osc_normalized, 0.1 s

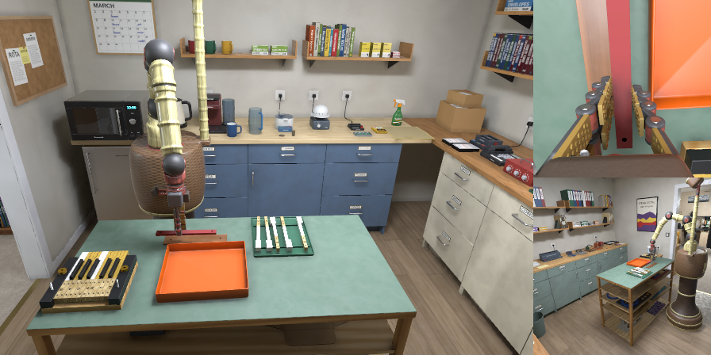R 532 120 80, -1 -1 -100, 100 -1 -1, 23. Base. Camera 1715 334 853, -90 10 -42, 10 100 2

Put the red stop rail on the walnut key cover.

[-0.053, 0.056, -0.057, 0.000, 0.000, 0.000, 0.80, 0.000, 0.000, 0.000]
